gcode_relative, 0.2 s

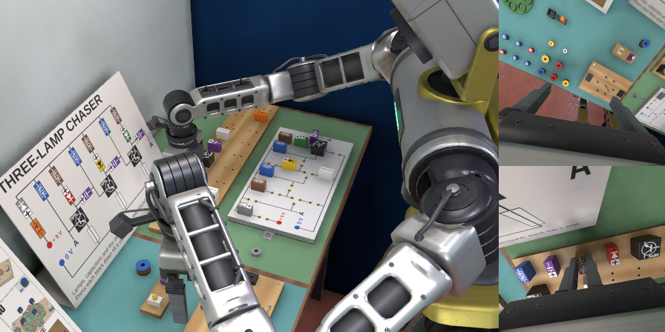R 518 -251 802, 0 0 -100, -25 -97 0, 15. L 408 206 1006, 0 0 -100, 0 -100 0, 110. Base. Camera 256 757 1704, 8 -77 -64, -99 -12 1

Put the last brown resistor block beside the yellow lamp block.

T1 G91 G1 X-0.6 Y0.1 Z19.4 A0.0 B0.0 C0.0 S0.0
